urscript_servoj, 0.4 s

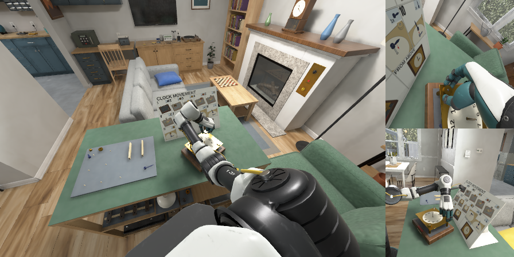R joints 31 14 70 -26 -111 99, 463 -443 97, 0 0 -100, -41 -91 0, 20, tips 13 26 124, 24 60 126, 6 61 125, -10 40 60, -21 40 54. Torso joints 444. Base. Head -35 46. Camera 58 -51 698, 57 -40 -72, -58 -81 0
servoj([0.5381, 0.2375, 1.2252, -0.4474, -1.9331, 1.7224])
rq_move(203)
set_thumb([0.013, 0.026, 0.124])
set_index([0.024, 0.060, 0.126])
set_middle([0.006, 0.061, 0.125])
set_ring([-0.010, 0.040, 0.060])
set_little([-0.021, 0.040, 0.054])
set_torso([0.444])
set_base([0.000, 0.000, 0.0000])
set_head([-0.6189, 0.8001])

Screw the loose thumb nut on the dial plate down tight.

servoj([0.2304, 0.3796, 1.6623, -0.1748, -1.5541, 1.0005])
rq_move(165)
set_thumb([0.015, 0.020, 0.124])
set_index([0.024, 0.070, 0.126])
set_middle([0.006, 0.070, 0.125])
set_ring([-0.010, 0.040, 0.062])
set_little([-0.021, 0.040, 0.057])
set_base([0.000, 0.000, 0.0004])
